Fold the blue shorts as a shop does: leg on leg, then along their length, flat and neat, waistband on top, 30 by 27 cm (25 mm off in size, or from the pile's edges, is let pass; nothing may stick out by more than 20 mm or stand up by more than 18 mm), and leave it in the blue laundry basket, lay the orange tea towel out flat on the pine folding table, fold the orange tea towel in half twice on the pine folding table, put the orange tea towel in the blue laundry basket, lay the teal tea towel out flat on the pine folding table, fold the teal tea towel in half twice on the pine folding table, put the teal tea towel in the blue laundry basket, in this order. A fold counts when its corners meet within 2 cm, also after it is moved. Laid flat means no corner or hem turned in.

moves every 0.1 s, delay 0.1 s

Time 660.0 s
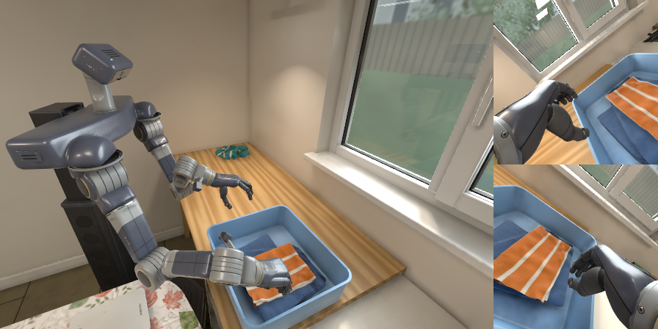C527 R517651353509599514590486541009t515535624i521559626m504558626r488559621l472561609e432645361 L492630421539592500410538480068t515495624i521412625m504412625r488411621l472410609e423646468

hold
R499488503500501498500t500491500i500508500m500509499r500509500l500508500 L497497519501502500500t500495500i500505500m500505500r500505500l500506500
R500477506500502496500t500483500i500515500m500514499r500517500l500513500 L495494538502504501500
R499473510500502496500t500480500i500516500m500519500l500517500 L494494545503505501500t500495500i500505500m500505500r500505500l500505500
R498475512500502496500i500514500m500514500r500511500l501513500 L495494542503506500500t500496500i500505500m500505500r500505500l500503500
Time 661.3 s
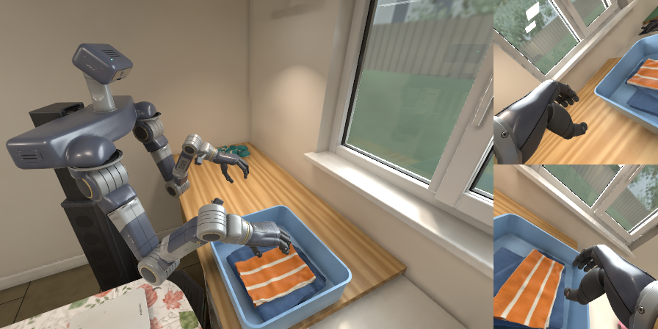C527 R515631369525596513591472532050t515514624i521579626m504579625r488580621l472582610e432647366 L490625459538593500407538500049t515485624i521421625m504421625r488420621l473418609e413653484

R486492528500502498500 L499499521500503500500
R485492531500503498500 L500499521500503500500
R483492533500503497500 L501499520500502500500
R481493535500503497500 L501499518500502500500
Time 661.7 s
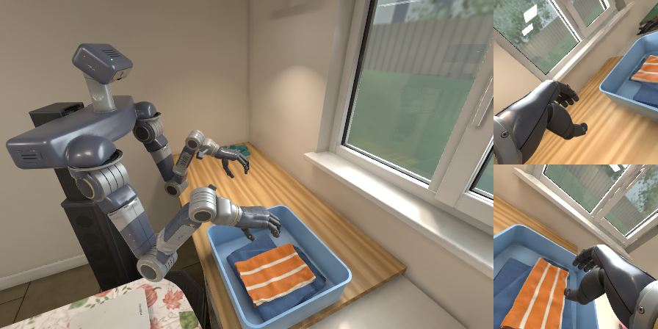C527 R509627383529595511591469528050t515514624i521579626m504579625r488580621l472582610e428650371 L490625468537593498407537504050t515486624i521421625m504421625r488420621l473418609e411654487

R479494538500503498500 L501499516500503500500
R477495539500503498500 L502499514500503500500
R476496541500503498500 L503499512500503499500
R475496543500502497500 L503499510500503499500
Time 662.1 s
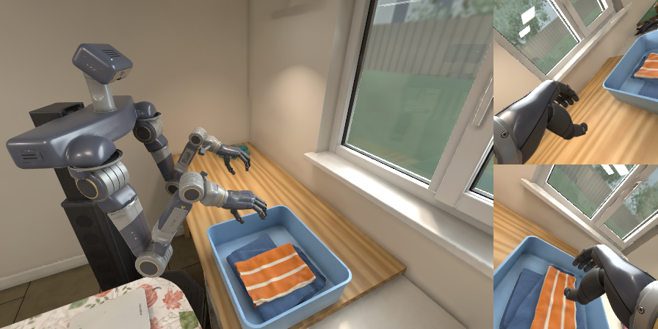C527 R500625400533594510591466523050t515514624i521579626m504579625r488580621l472582610e423653377 L492625475538593497408538508050t515486624i521421625m504421625r488420621l473418609e411654489

R474497545500502497500 L503499507500503500500
R474498543500503498500 L504499505500503500500
R483499527500502499500
hold
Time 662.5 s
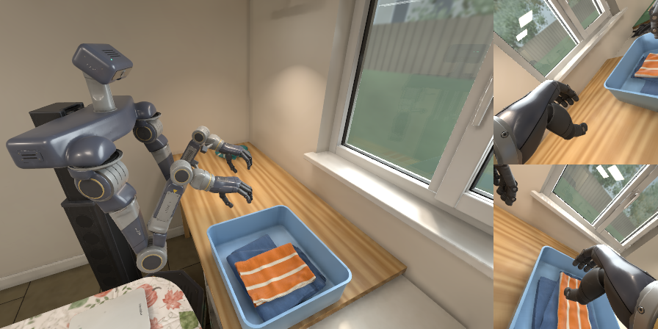C527 R491624417537593508590462520050t515514624i521579626m504579625r488580621l472582610e420654382 L493625477537593495408538512050t515486624i521421625m504421625r488420621l473418609e413654489

hold
hold
hold
hold
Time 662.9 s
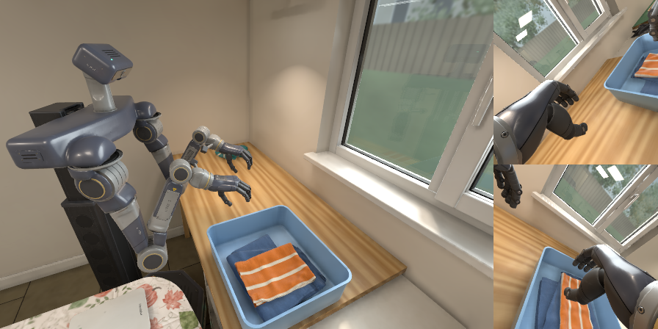C527 R491624417537593508590463520050t515514624i521579626m504579625r488580621l472582610e420654382 L493625477537593495408538512050t515486624i521421625m504421625r488420621l473418609e412654489

R499500500
L499500499
hold
R499500499
hold
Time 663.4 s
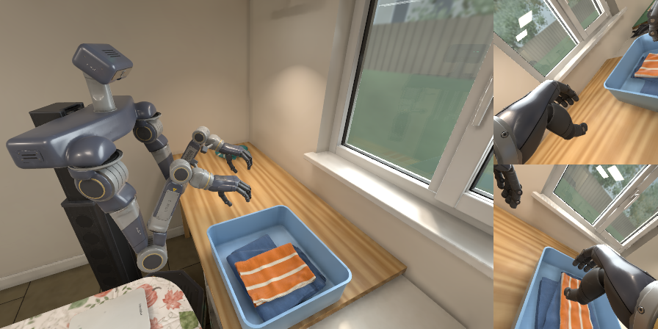C527 R491625417537593508590463520050t515514624i521579626m504579625r488580621l472582610e419654382 L493625476537593495408538512050t515486624i521421625m504421625r488420621l473418609e412654489

hold
B499504505
B498516517
B495531534
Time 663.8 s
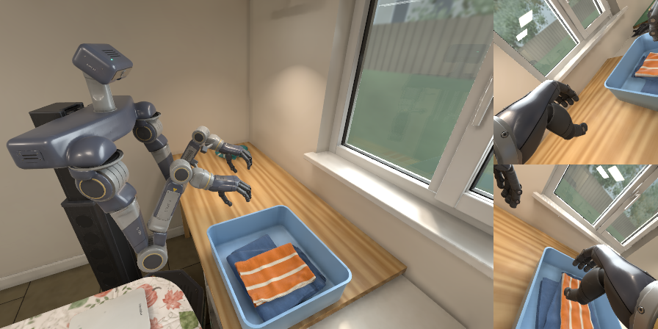C527 R491625420536593510590462522050t515514624i521579626m504579625r488580621l472582610e420654386 L492625480537593497408538510050t515486624i521421625m504421625r488420621l473418609e410654493

R498499507 B493544548
L497500509 B492550554
B492548552
B493540543
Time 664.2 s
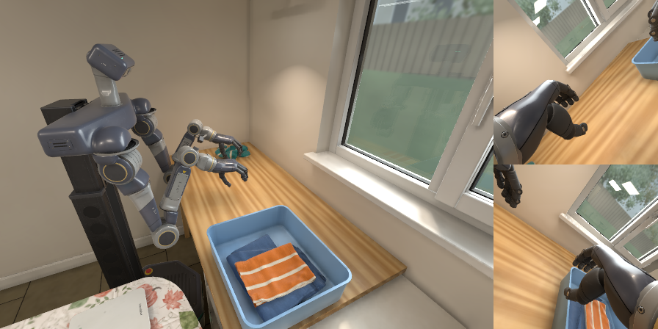C527 R485625462534593514585463536050t515514624i521579626m504579625r488580621l472582610e421654413 L477625521538593501408538495050t515486624i521421625m504421625r488420621l473418609e395654518

B495526528
B499510512
B503506510
B509514521
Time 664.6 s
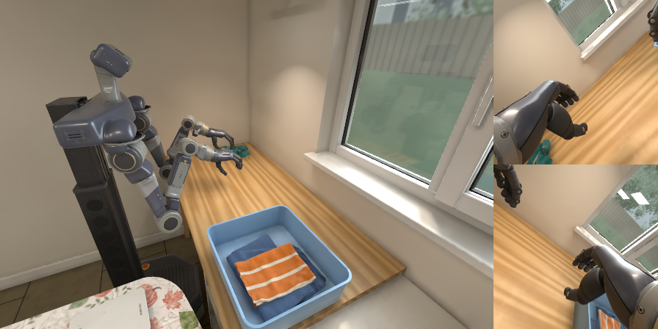C527 R482625474534593517583462541050t515514624i521579626m504579625r488580621l472582610e421654424 L471625533538592504408538490050t515486624i521421625m504421625r488420621l473418609e389654527

B514527536
B518538549
B521546559
B523551566
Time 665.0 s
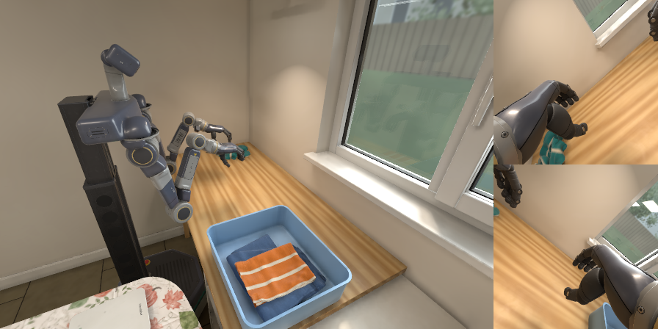C527 R482625509531593521576463553050t515514624i521579626m504579625r488580621l472582610e428654449 L462625565536593509410538477050t515486624i521421625m504421625r488420621l473418609e382654546

B524554570
B524554571
B523552568
B521547562
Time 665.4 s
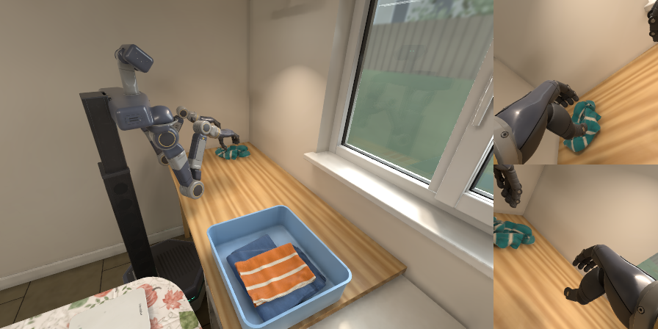C527 R471625558525593527564463568050t515514624i521579626m504579625r488580621l472582610e431654489 L440625609534593517417538458050t515486624i521421625m504421625r488420621l473418609e366654574

B519541554
B515532543
B511522529
B505511514
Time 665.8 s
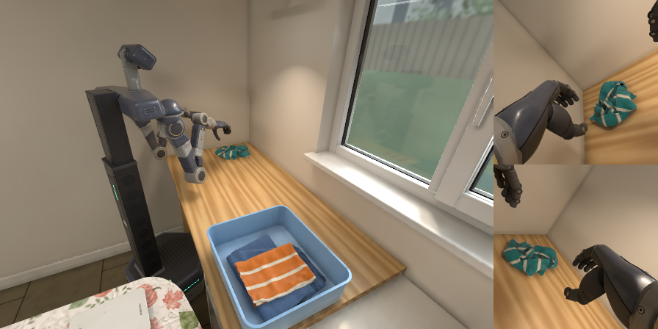C527 R458625589522593530554463576050t515514624i521579626m504579625r488580621l472582610e429654514 L421625635532593521424538447050t515486624i521421625m504421625r488420621l473418609e352654589

hold
hold
hold
hold
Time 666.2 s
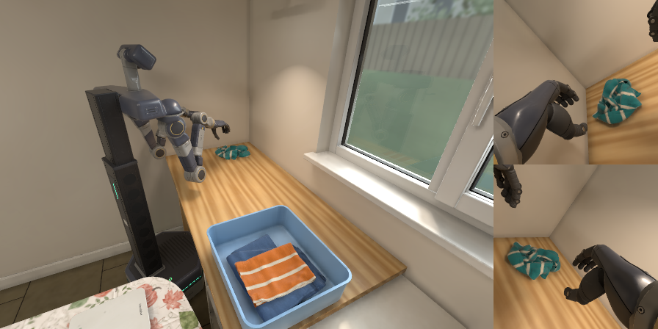C527 R459625588521593531553462576050t515514624i521579626m504579625r488580621l472582610e429654515 L421625634531593522424538447050t515486624i521421625m504421625r488420621l473418609e352654590

hold
hold
R499499499
hold
